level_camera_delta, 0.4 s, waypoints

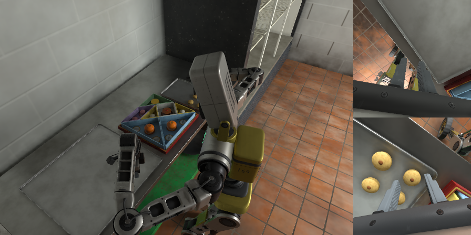R 130 992 1136, 0 100 0, 20 0 -98, 48. L -188 900 573, 0 100 0, -14 0 99, 22. Base. Camera 1031, -1 70 71, 100 1 0

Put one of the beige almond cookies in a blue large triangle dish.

R499520501500500500497 L500500500 B500500500
